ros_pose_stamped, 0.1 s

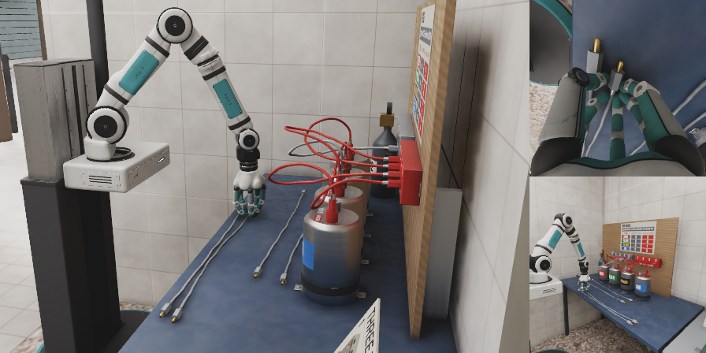R 466 164 18, 5 0 -100, 79 -61 4, 19, tips 0 -32 147, 15 -3 149, 6 7 148, -7 8 150, -19 -8 148. Base. Camera 868 -1380 635, -21 93 -29, 97 23 0
pose: {position: {x: 0.4659, y: 0.1640, z: 0.0177}, orientation: {x: 0.897, y: 0.441, z: 0.022, w: 0.010}}
gripper: {position: 0.0186}
thumb: {thumb_x: 0.0000, thumb_y: -0.0317, thumb_z: 0.1471}
index: {index_x: 0.0153, index_y: -0.0033, index_z: 0.1491}
middle: {middle_x: 0.0062, middle_y: 0.0071, middle_z: 0.1484}
ring: {ring_x: -0.0067, ring_y: 0.0084, ring_z: 0.1496}
little: {little_x: -0.0193, little_y: -0.0081, little_z: 0.1480}
base: {forward: 0.0000, left: 0.0000, turn_left: 0.000}

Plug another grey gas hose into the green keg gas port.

pose: {position: {x: 0.4645, y: 0.1642, z: 0.0129}, orientation: {x: 0.897, y: 0.440, z: 0.021, w: 0.010}}
gripper: {position: 0.0015}
thumb: {thumb_x: 0.0000, thumb_y: -0.0307, thumb_z: 0.1472}
index: {index_x: 0.0043, index_y: -0.0013, index_z: 0.1491}
middle: {middle_x: 0.0002, middle_y: 0.0001, middle_z: 0.1484}
ring: {ring_x: -0.0012, ring_y: 0.0022, ring_z: 0.1485}
little: {little_x: -0.0167, little_y: -0.0052, little_z: 0.1464}
base: {forward: 0.0001, left: 0.0000, turn_left: 0.000}
